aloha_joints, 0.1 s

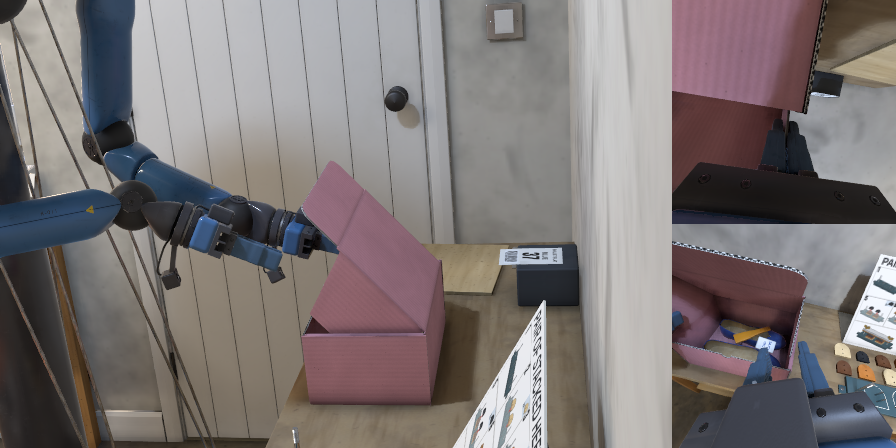R joints -24 -35 127 -26 -33 11, 403 -127 240, 88 14 -46, 29 -92 28, 37. L joints -23 -21 95 -87 -21 92, 480 134 152, 96 -1 -27, 2 100 1, 7. Torso joints 824. Base. Camera 817 -1494 801, -21 92 -34, 98 19 -10
[-0.401, -0.360, 1.655, -1.517, -0.372, 1.613, 0.07, -0.427, -0.613, 2.216, -0.453, -0.576, 0.200, 0.39, 0.824, 0.000, 0.000, 0.000]

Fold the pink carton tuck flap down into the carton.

[-0.398, -0.360, 1.654, -1.506, -0.368, 1.600, 0.00, -0.425, -0.595, 2.379, -0.244, -0.831, -0.190, 0.42, 0.824, 0.000, 0.000, 0.000]
